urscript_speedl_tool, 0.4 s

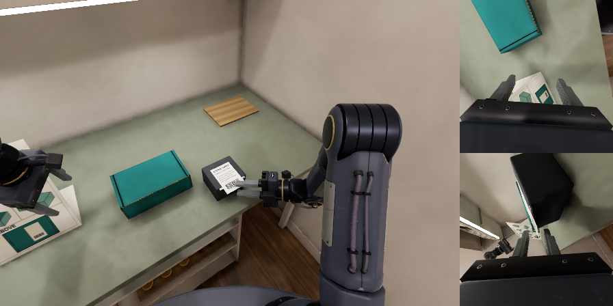R 34 565 384, -96 21 19, 16 95 -25, 28. L -421 438 281, -1 98 21, 6 21 -98, 80. Base. Head -4 46. Camera 1505, 0 72 69, 100 0 0

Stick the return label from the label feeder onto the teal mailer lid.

speedl(in_tool([0.008, 0.000, 0.009, 0.00, 0.00, 0.00]), a=5) # right
rq_move(208) # right
speedl(in_tool([0.000, 0.000, 0.000, 0.00, 0.00, 0.00]), a=5) # left
rq_move(69) # left
set_base([0.000, 0.000, 0.000])
set_head([0.00, 0.00])
